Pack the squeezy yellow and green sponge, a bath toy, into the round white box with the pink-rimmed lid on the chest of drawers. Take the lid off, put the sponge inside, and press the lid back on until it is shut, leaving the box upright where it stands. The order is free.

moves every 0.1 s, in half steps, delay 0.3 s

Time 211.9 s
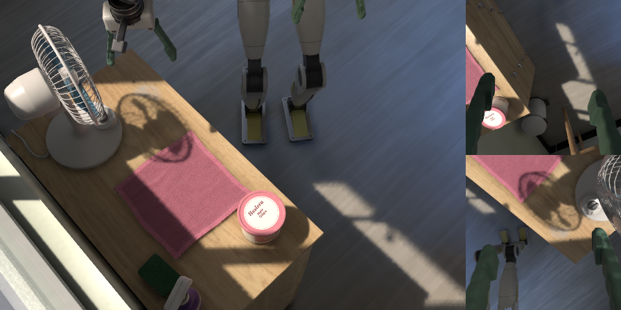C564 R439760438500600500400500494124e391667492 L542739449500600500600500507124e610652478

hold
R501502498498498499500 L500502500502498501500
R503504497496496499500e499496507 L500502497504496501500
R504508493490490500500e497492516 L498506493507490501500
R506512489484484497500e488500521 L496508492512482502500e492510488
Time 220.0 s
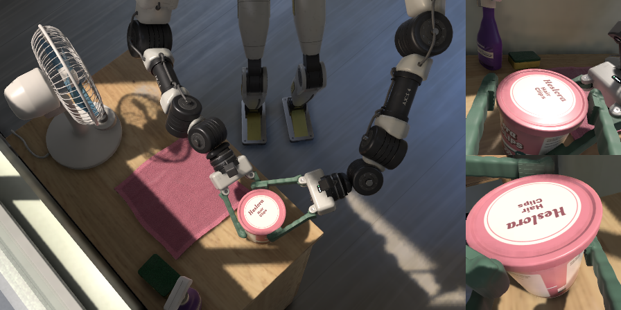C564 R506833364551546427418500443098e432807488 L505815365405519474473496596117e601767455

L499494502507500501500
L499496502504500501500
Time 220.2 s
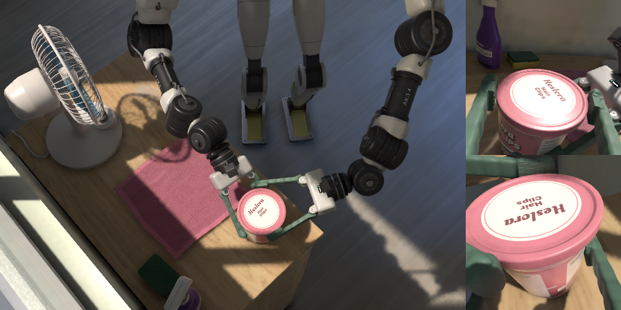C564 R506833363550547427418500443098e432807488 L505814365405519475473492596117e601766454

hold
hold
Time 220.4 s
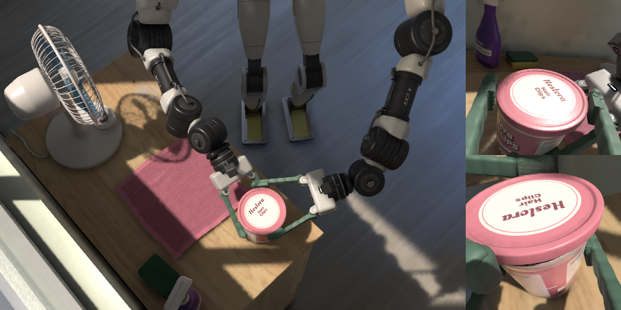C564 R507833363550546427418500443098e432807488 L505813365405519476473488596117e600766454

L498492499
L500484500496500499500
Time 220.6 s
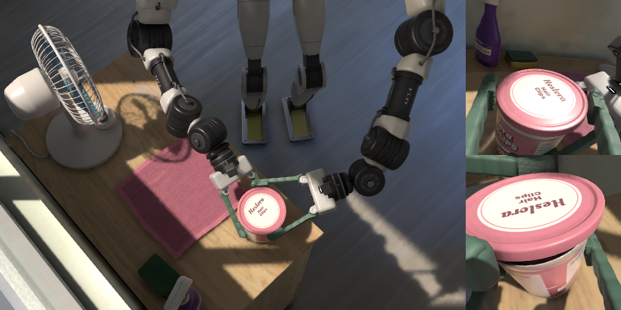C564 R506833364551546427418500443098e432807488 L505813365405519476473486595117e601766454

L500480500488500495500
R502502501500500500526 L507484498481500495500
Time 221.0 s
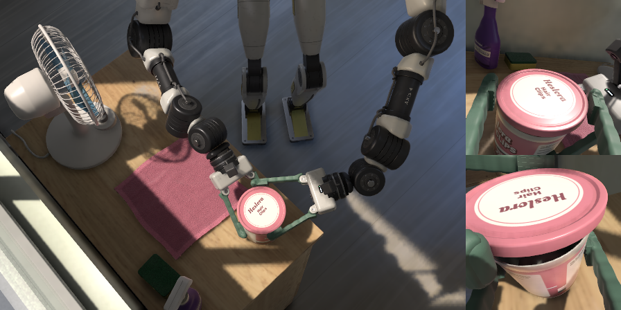C564 R506833363550546427418500443098e432807488 L504811365405519476473487596117e602765454

R494494508 L588500497
R489488517 L599502496
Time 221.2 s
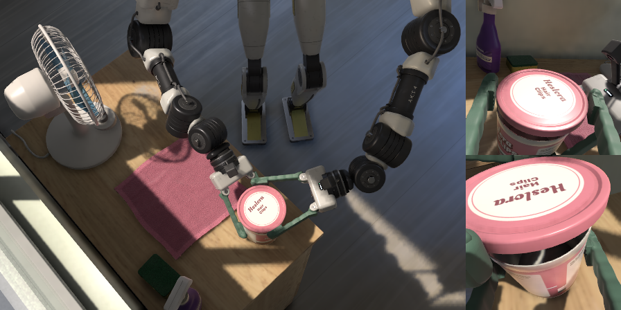C564 R507833363550547427418500443098e432807488 L505809365405519475473494596117e605765454

R479480532 L603500494
R466474542 L600498494
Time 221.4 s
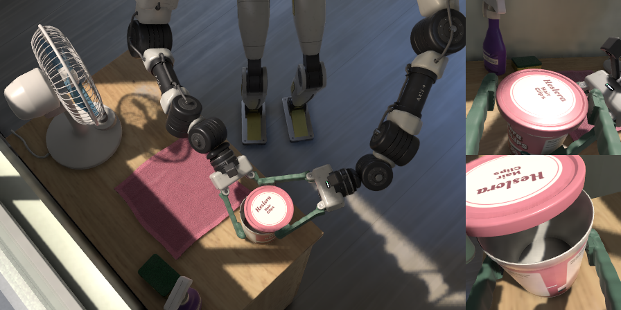C564 R506833364550547427418500443112e432807488 L511809364406519473473500596117e612765454

R450480542504506501500 L592500495
R435490535507514504500 L578502497
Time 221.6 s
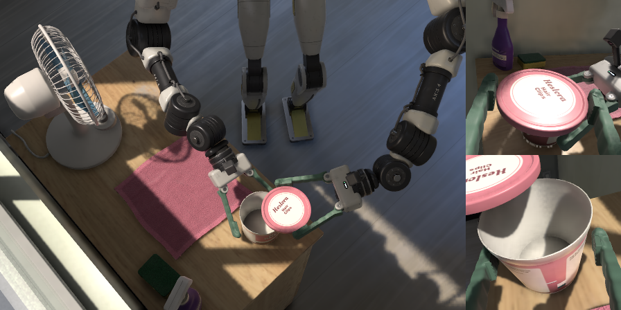C564 R505832365550547427418500443124e431807489 L522809364406519473473500596117e619765455

R417496522509524505500 L554500498
R406500511512532505500 L533500498
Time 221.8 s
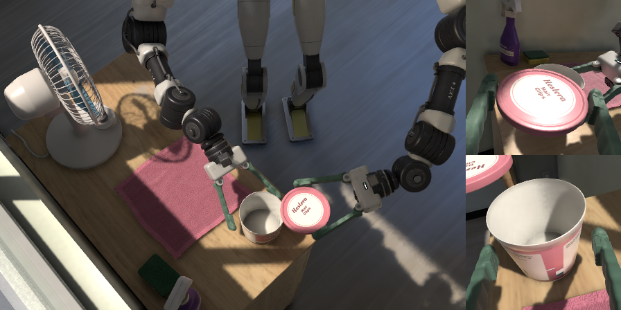C564 R502829370550547427418500443124e427808493 L533809363405519474473500596117e626764456

R410496496512536505500
R422492485513536503500 L503500500
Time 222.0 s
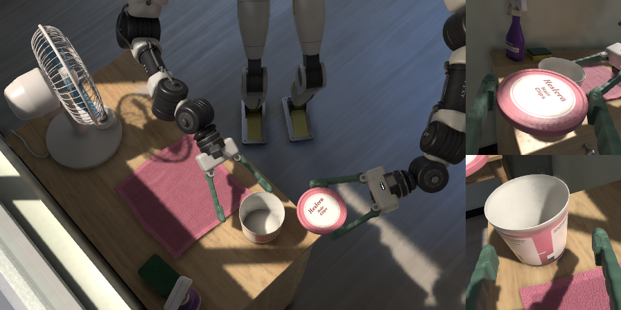C564 R495828374546549426415500447124e423808497 L541809363405519474473500596117e630763457

R438492478515536504500
R448490472515536504500
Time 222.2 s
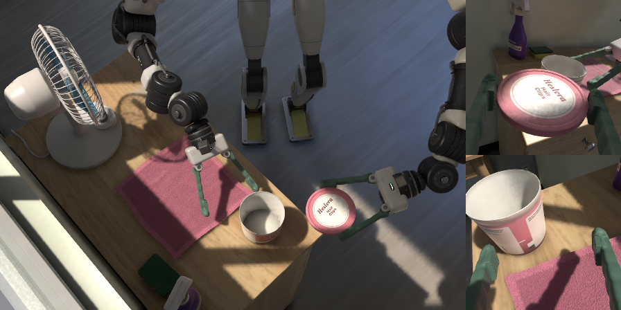C564 R485828375536553423409501458124e420808500 L545809363405519474473500596117e631763457

R456490474514536501500
R461492475516536500460
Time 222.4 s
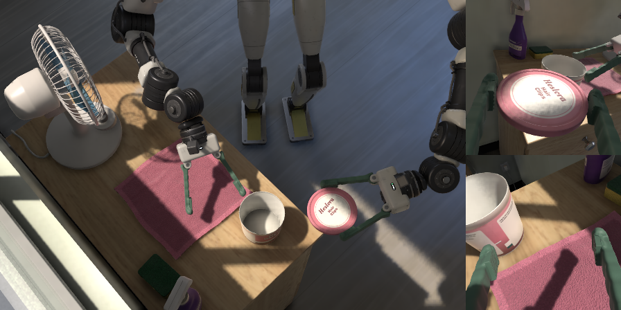C564 R476827374526557422405502470124e420808500 L545809363405519474473500596117e631763457

R465494476516534500500
R468494476516534500500
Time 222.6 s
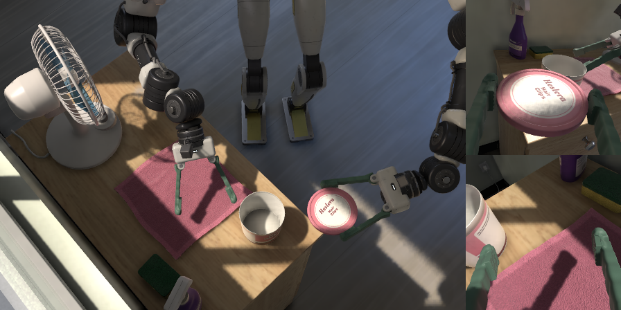C564 R470826371515561422401502483124e422808497 L546809363405519474473500596117e632763457

R471494479517534498500
R472494480515536497500
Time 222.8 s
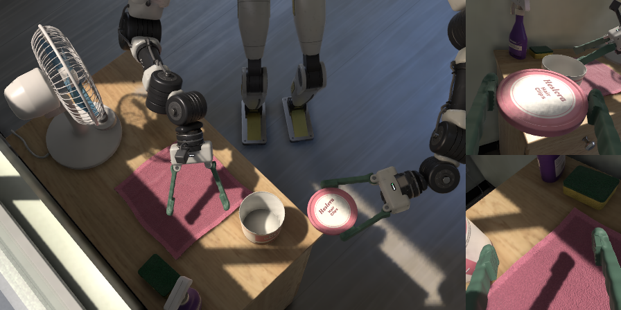C564 R466825369505566425400503496124e426807493 L546809363405519474473500596117e632763457

R474494481517536496500
R475496480517534496500
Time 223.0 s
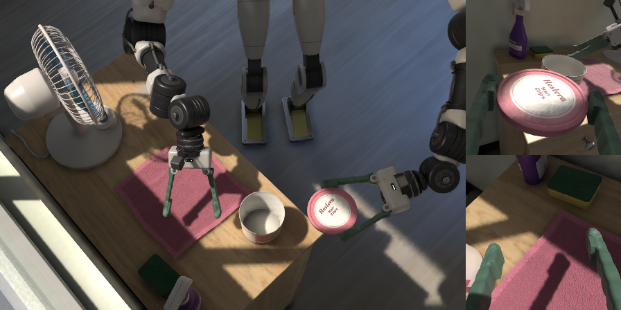C564 R462824366496570429400503509104e429806488 L546809363405519474473500596117e632763457

R478496482515534494500
R477498484514534493500
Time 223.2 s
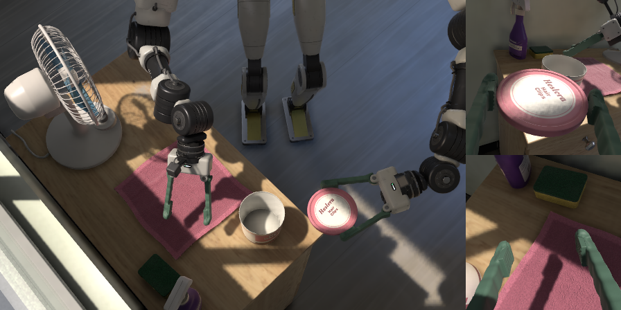C564 R459824364488574434402503522084e432804483 L546809363405519474473500596117e632763457

R480498483515534491500
R481498485513534490500
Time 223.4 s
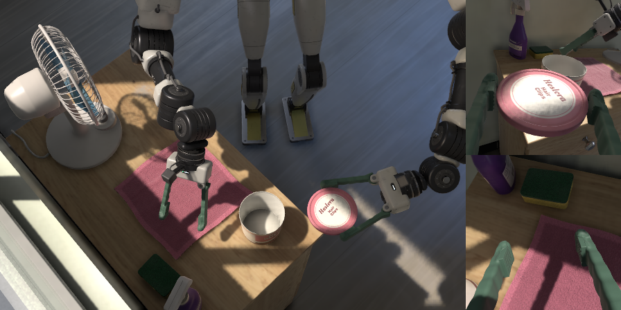C564 R457823362481579441406504534084e436801477 L546809363405519474473500596117e632763457

R483498486512534489500
R482498488512534489500
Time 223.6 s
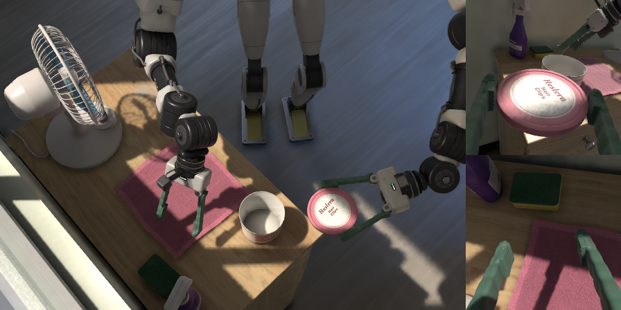C564 R454823360476582448412504546084e438798472 L546809363405519474473500596117e632763457

R482498488513532487500
R483500489513532487500
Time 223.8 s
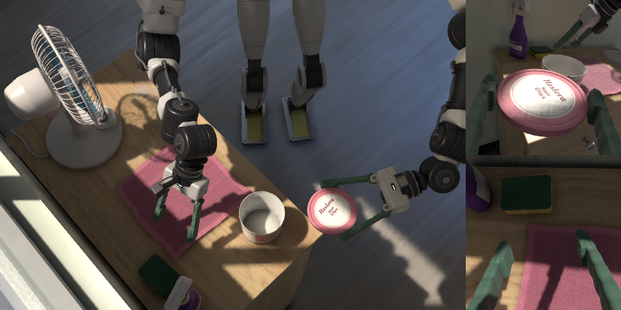C564 R452823358474586456418505558084e441794467 L546809363405519474473500596117e632763457

R485500487510534488500
R486498489509534486500
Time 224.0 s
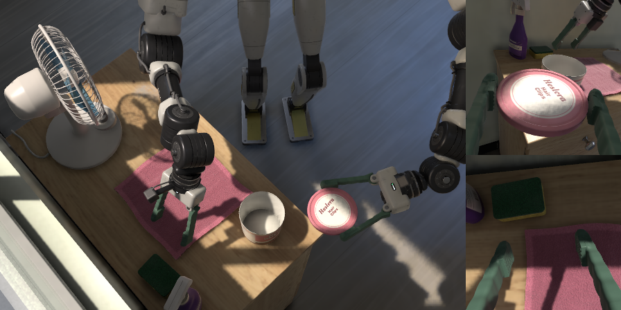C564 R450823357472589463427505568084e444791463 L546809363405519474473500596117e632763457

R485498490507532485500
R485500490506532484500
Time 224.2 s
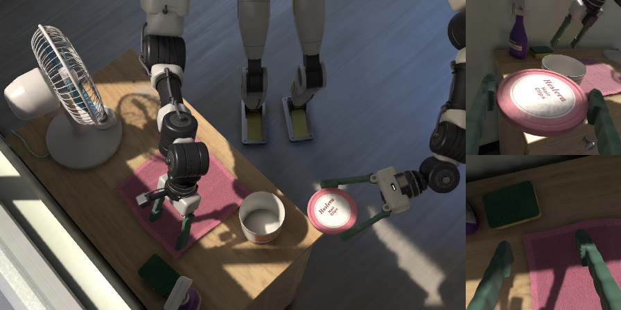C564 R448823356473592471436505576084e446786458 L546809363405519474473500596117e632763457

R488502490506534484500
R488500490506534484500
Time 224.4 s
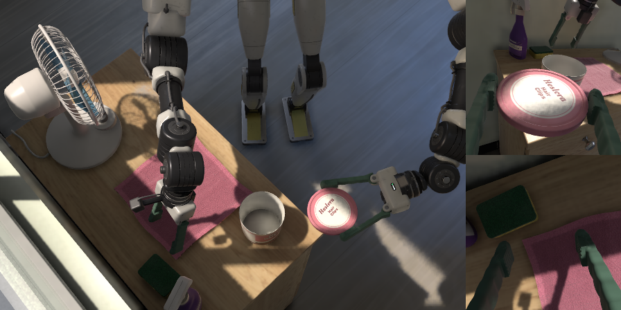C564 R447823354474594478446505584084e448781454 L546809363405519474473500596117e632763457

R486500489506532484500
R486500489504532483500
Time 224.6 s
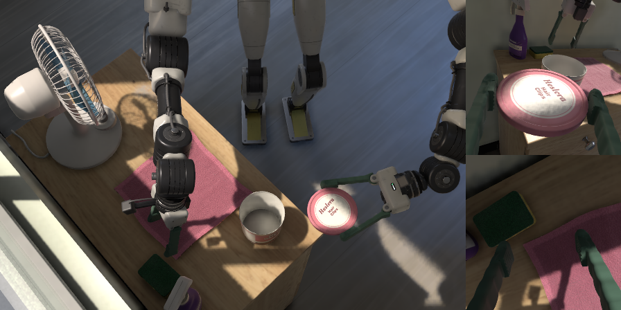C564 R445823353478596483457506590084e450777451 L546809363405519474473500596117e632763457

R488500490501532483500
R489500491498532483500
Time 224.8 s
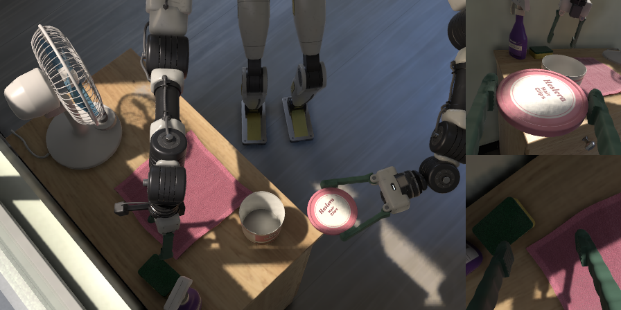C564 R444823352482598488470506595084e451772448 L546809363405519474473500596117e632763457

R489502491498534483500
R488500490500534482500
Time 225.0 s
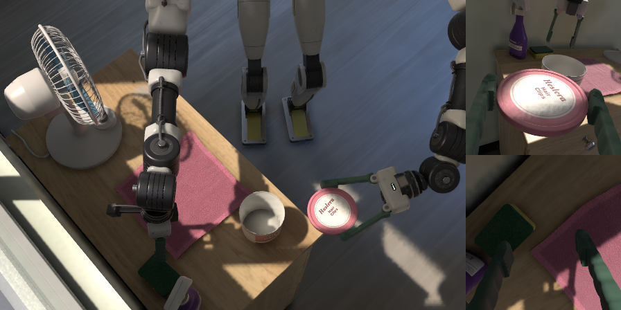C564 R442823351487599492482506598084e451766445 L546809363405519474473500596117e632763457

R488500490500532482500
R488500490497532482500
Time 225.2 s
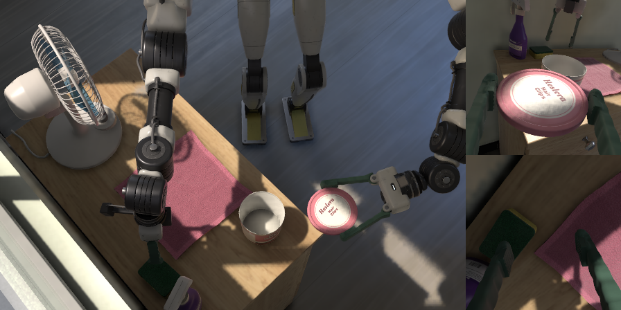C564 R441823350493600493494507600084e451763443 L546809363405519474473500596117e632763457

R488502490496534483500
R486502489493534484500
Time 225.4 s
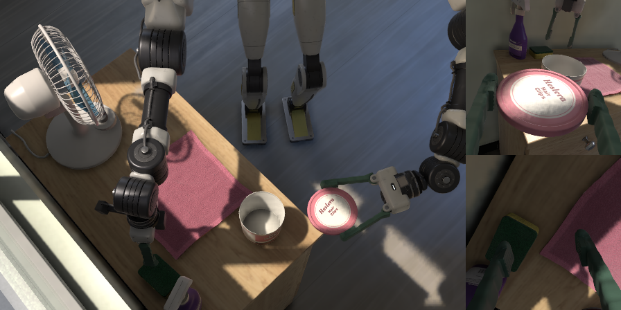C564 R440823349499600494508507599084e450758442 L546809363405519474473500596117e632763457

R486502489491532485500
R488504493491532485500
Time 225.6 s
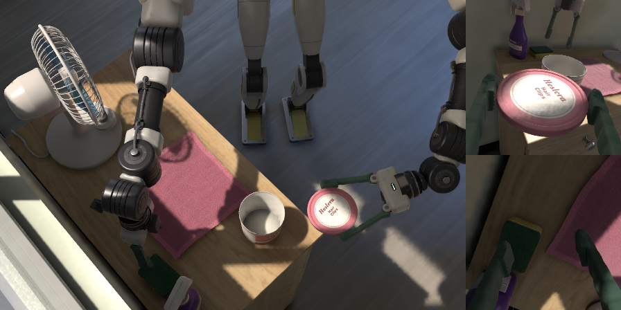C564 R439823348505600493520506598084e449755441 L546809363405519474473500596117e632763457

R488500490490532484500e499538514
R489504491491532485500
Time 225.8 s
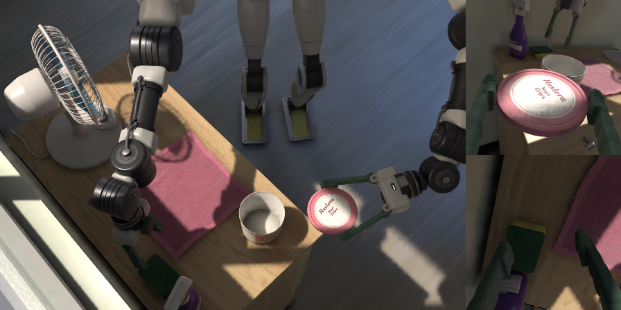C564 R437823347510599489533507594084e448754441 L546809363405519474473500596117e632763457

R489502491493530486500
R491502492493526486500
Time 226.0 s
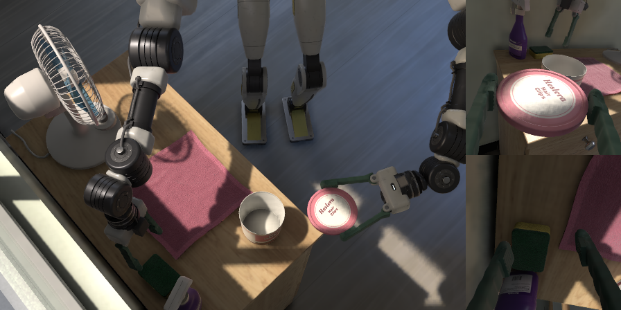C564 R436824346515598484545508589084e448758442 L546809363405519474473500596117e632763457

R494502495495518491500
R497502497497510495500
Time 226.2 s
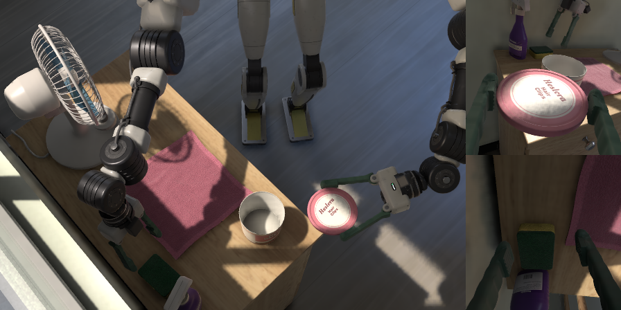C564 R435824345518596479556507583084e447761443 L546809363405519474473500596117e631763457

R500498497498504499500
R498500499
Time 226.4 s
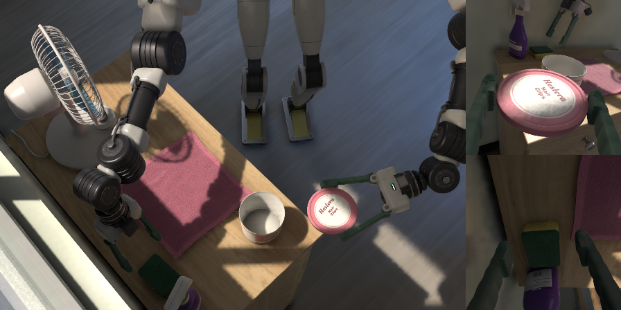C564 R434824344521595475564506576084e448763444 L546809363405519474473500596117e631763457

hold
hold
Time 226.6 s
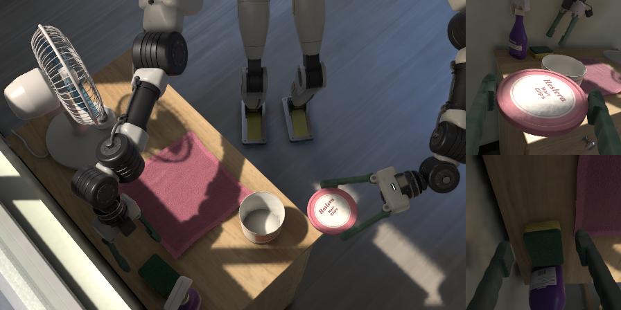C564 R433824344522594473567506574084e448764445 L546809363405519474473500596117e631763457

hold
hold
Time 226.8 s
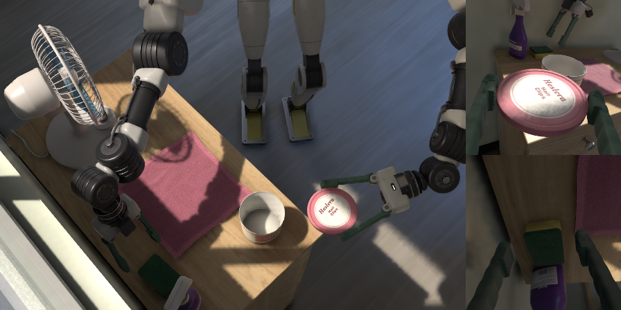C564 R433824344522594472568506573084e448764444 L546809363405519474473500596117e631763457

R502498501
hold
R503500500
hold
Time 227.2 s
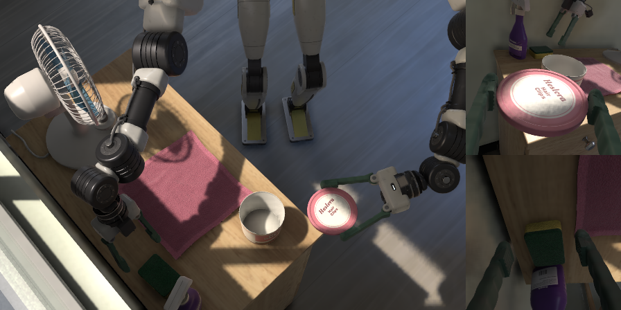C564 R433824343522594473568506573084e448764444 L546809363405519474473500596117e631763457

hold
hold
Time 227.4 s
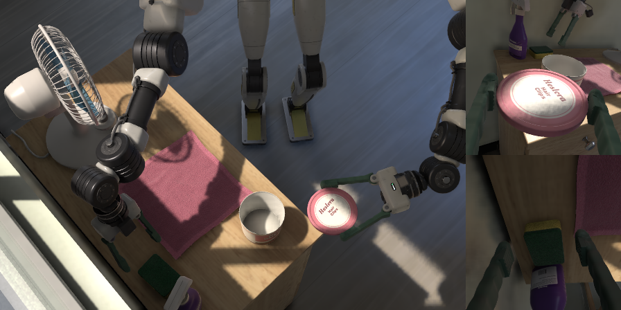C564 R433824344522594472568506573084e449765445 L546809363405519474473500596117e631763457

R500508497497500497500
R499520494494500495500
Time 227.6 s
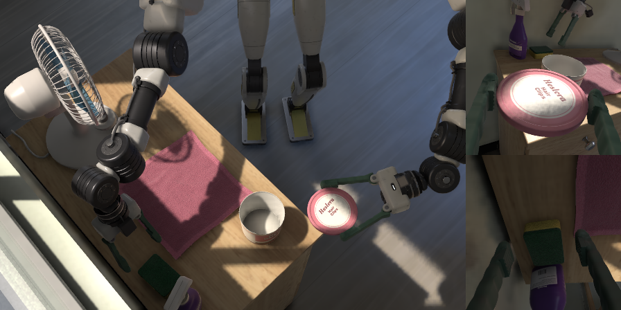C564 R433824344522594473568506573084e449764445 L546809363405519474473500596117e631763457

R499532492495500493500
R502540488495500493500
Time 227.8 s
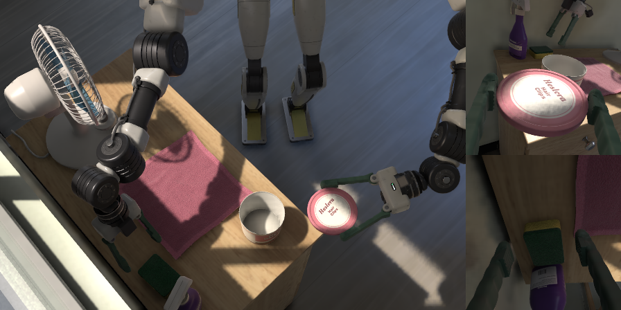C564 R433824343522594472568506573084e449764445 L546809363405519474473500596117e631763457

R503542490
R506540492498500499460
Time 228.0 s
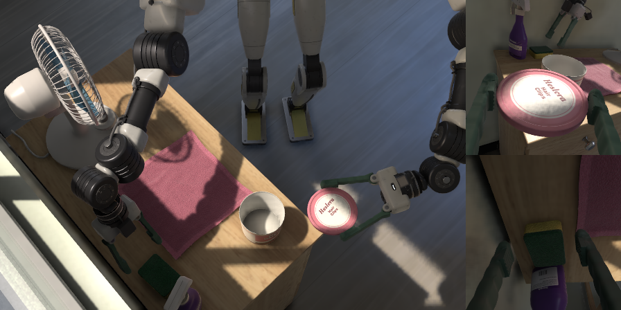C564 R433827343524592470568506573084e449765445 L546809363405519474473500596117e631763457

R504532493498500499460
R504526495500500500460
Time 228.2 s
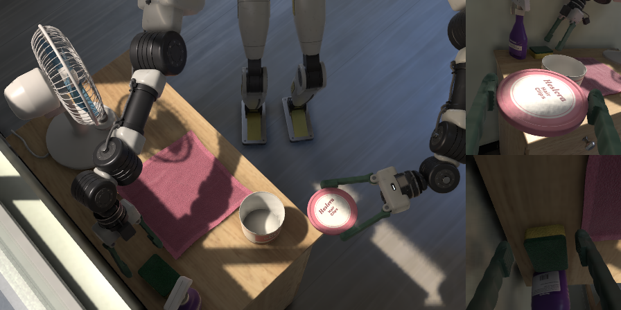C564 R434832341526591469568506573084e447764444 L546809363405519474473500596117e632763457

R503514497499500502464
hold
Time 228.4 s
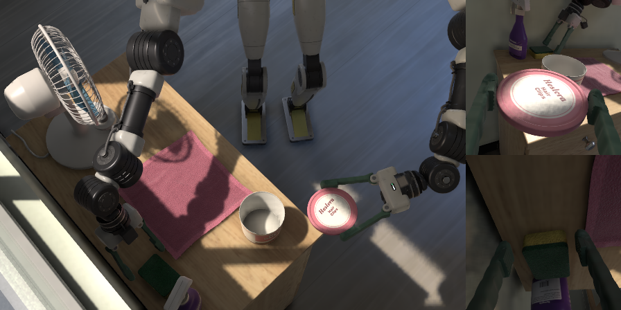C564 R434836341526591469568505573080e446763444 L546809363405519474473500596117e632763457

R502502501500500500500
hold
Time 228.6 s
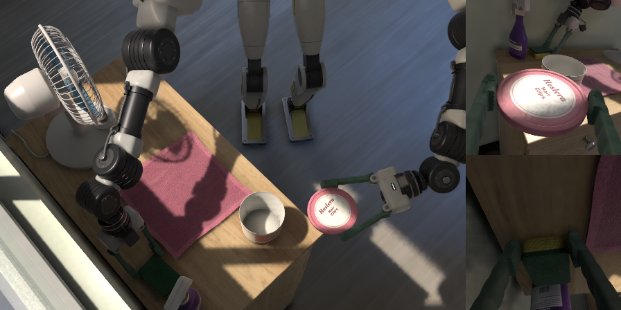C564 R435838340526591469568505573055e444761443 L546809363405519474473500596117e632763457

hold
R500500500
